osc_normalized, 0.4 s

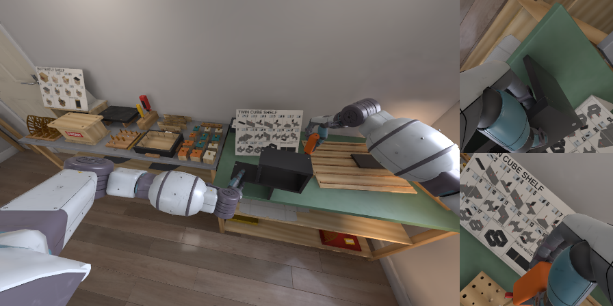R 783 -293 257, 2 -1 -100, 94 33 2, 34, tips 5 28 151, 30 78 154, 8 87 155. L 605 34 123, 96 -27 0, 0 0 100, 10, tips 20 -38 154, 30 -67 154, 6 -68 154. Base. Camera 130 13 755, 70 12 -71, 17 -99 0

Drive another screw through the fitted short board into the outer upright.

[-0.003, 0.006, -0.071, 0.002, 0.001, 0.014, 0.68, 0.000, 0.000, 0.000, 0.000, 0.000, 0.000, 0.000, 0.000, 0.000, 0.000, 0.000, 0.000, 0.000, 0.000, 0.000, 1.00, 0.000, 0.000, 0.000, 0.000, 0.000, 0.000, 0.000, 0.000, 0.000, 0.000, 0.000, 0.000]
